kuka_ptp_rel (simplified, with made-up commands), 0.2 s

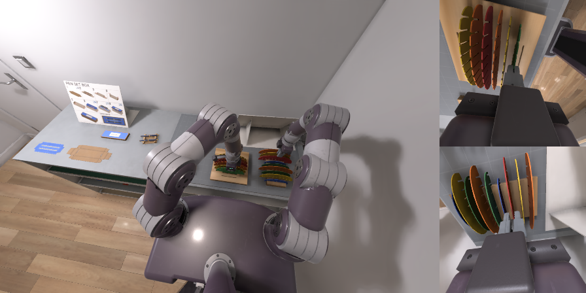R joints 12 56 8 87 0 29 -102, 501 -283 113, -1 0 -100, 100 0 -1, 10. L joints -32 34 39 91 -1 16 -58, 368 -1 102, 0 0 -100, -100 1 0, 1. Torso joints 890. Base. Camera 13 9 873, 54 8 -84, 15 -99 0

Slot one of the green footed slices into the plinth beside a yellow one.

L: PTP_REL {A1 0.22, A2 0.66, A3 0.15, A4 -0.45, A5 -0.01, A6 -0.36, A7 -0.21}
L: GRIP(0.2)
